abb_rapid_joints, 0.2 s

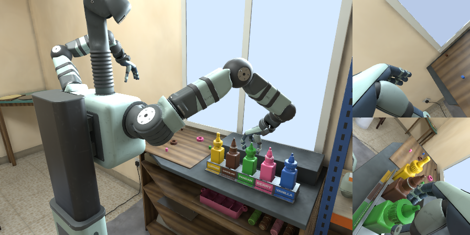R joints 130 29 -25 79 -58 -47 -73, 484 -356 154, 0 0 -100, 21 98 0, 51, tips 13 8 105, 20 71 105, 6 71 106, -8 34 56. L joints 170 53 47 109 81 -17 -35, 440 330 394, 0 0 -100, -99 -17 0, 81, tips 13 10 103, 18 -89 104, 3 -89 105, -11 -90 102. Torso joints 702. Base. Camera -377 -681 593, 72 61 -32, 64 -77 -2
T_ROB_R: MoveAbsJ [130.2,29.4,-25.5,78.9,-57.8,-47.4,-72.8], vmax, fine, tool0;
T_ROB_R: g_MoveTo 50.6;
T_ROB_R: Set_thumb [12.5,7.5,104.5];
T_ROB_R: Set_index [20.2,70.7,105.2];
T_ROB_R: Set_middle [5.5,70.8,105.6];
T_ROB_R: Set_ring [-8.2,33.8,55.6];
T_ROB_L: MoveAbsJ [169.9,53.4,47.4,109.1,81.2,-16.9,-34.9], vmax, fine, tool0;
T_ROB_L: g_MoveTo 80.6;
T_ROB_L: Set_thumb [12.6,10.3,103.3];
T_ROB_L: Set_index [17.7,-89.0,104.3];
T_ROB_L: Set_middle [3.4,-89.5,105.3];
T_ROB_L: Set_ring [-10.6,-90.1,102.1];
Set_torso [702.0];
Set_base [0.0,0.0,0.0];

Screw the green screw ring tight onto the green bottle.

T_ROB_R: MoveAbsJ [130.2,29.4,-25.5,79.0,-57.8,-47.3,-72.7], vmax, fine, tool0;
T_ROB_R: g_MoveTo 41.1;
T_ROB_R: Set_thumb [12.5,12.5,104.5];
T_ROB_R: Set_index [20.2,65.5,105.2];
T_ROB_R: Set_middle [5.5,65.7,105.6];
T_ROB_R: Set_ring [-8.2,33.8,55.8];
Set_base [0.0,0.1,0.0];
